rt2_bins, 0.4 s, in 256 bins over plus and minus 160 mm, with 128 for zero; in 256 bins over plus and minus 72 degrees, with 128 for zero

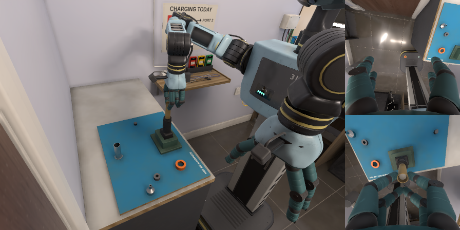R 384 -225 210, -1 -1 -100, -30 -95 1, 15, tips 19 -15 130, 19 16 131, -19 6 130, -19 -5 130. L 457 175 303, 0 0 -100, 0 -100 0, 112, tips 19 66 131, 19 -66 131, -19 -66 131, -19 66 131. Base. Camera 729 237 586, -48 -64 -59, -83 55 7

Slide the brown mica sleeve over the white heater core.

0 128 128 124 128 128 128 254 128 128 128 128 128 128 128 128 128 128 128 128 128 128 128 128 128 128 0 128 128 128 128 128 128 128 128 128 128 128 128 128 128 128
